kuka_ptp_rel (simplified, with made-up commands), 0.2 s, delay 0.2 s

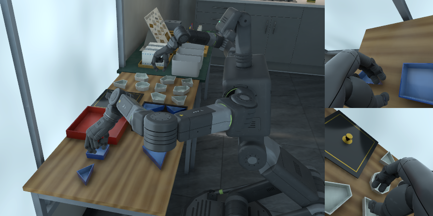R joints 96 84 -71 120 75 -74 38, 466 -368 165, 0 1 -100, 100 0 0, 22, tips 15 29 125, 24 65 125, 6 65 125, -10 41 66, -21 39 60. L joints 108 49 -103 103 58 -85 97, 571 276 75, -2 -2 -100, -78 -63 3, 22, tips 14 -28 124, 23 -65 126, 7 -65 125, -10 -40 66, -22 -39 60. Torso joints 174. Base. Camera 146 1173 797, 17 -86 -49, -98 -21 2

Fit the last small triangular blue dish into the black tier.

L: PTP_REL {A1 -1.49, A2 0.79, A3 0.97, A4 -6.80, A5 1.90, A6 1.56, A7 -3.42}
L: GRIP(22.3)
